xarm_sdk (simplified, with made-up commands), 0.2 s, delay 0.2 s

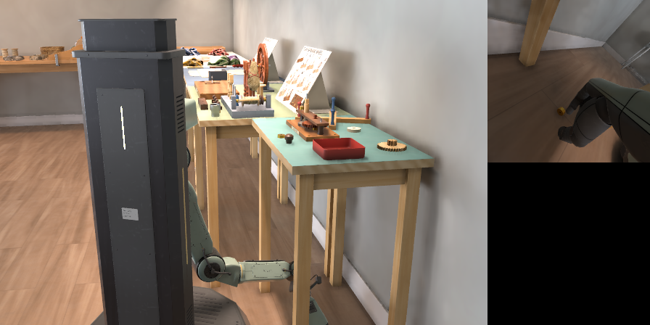R 256 -454 88, 1 0 -100, -77 -64 -1, 19, tips 19 30 149, 20 82 150, 8 53 89, -13 49 80. Base. Camera -1243 -601 1216, 92 25 -29, 26 -97 -1
arm.set_servo_cartesian([256.5, -453.9, 87.7, -179.5, -0.2, -50.2])
arm.set_gripper_position(137)
arm.move_thumb(19.3, 29.8, 148.7)
arm.move_index(20.0, 82.4, 150.3)
arm.move_middle(8.1, 52.5, 89.5)
arm.move_ring(-13.3, 48.6, 80.0)
base.move(0.0, 0.0, 0.0)

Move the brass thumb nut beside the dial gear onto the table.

arm.set_servo_cartesian([251.1, -459.6, 86.4, -180.1, -0.1, -52.1])
arm.set_gripper_position(135)
arm.move_thumb(19.5, 29.9, 148.9)
arm.move_index(19.8, 82.4, 150.3)
arm.move_middle(7.3, 52.6, 89.7)
arm.move_ring(-13.3, 48.6, 80.4)
base.move(-0.1, 0.0, 0.0)
